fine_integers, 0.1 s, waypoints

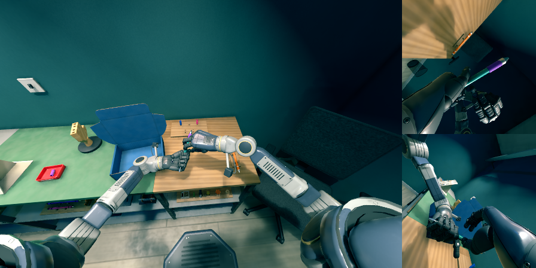R 458 9 1007, 39 49 -78, 12 81 57, 21, tips 15 29 124, 24 65 125, 6 65 126, -10 40 66, -21 39 60. L 440 10 1005, -11 -66 74, -7 75 66, 0, tips 54 -100 78, 23 -46 56, 5 -43 52, -13 -41 46, -28 -38 46. Base. Head -5 48. Camera 112 -7 1482, 67 -6 -74, -9 -100 0
45832,936,100669,3291,26580,8025,2098,1466,2883,12422,2393,6476,12512,601,6486,12576,-996,4045,6621,-2145,3904,5951,43966,1025,100489,7259,-1278,265,0,5397,-10011,7784,2271,-4608,5644,503,-4333,5161,-1254,-4121,4608,-2809,-3782,4626,0,0,0,-881,8371

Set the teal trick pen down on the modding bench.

46881,2270,98533,3366,26604,8034,2135,1483,2891,12423,2395,6546,12517,606,6553,12581,-1002,4054,6566,-2080,3925,5893,43946,1023,100504,7313,-1374,342,0,5493,-10015,7784,2275,-4708,5529,550,-4581,5214,-1211,-4273,4600,-2825,-3860,4590,-6,-4,-3,-865,8361
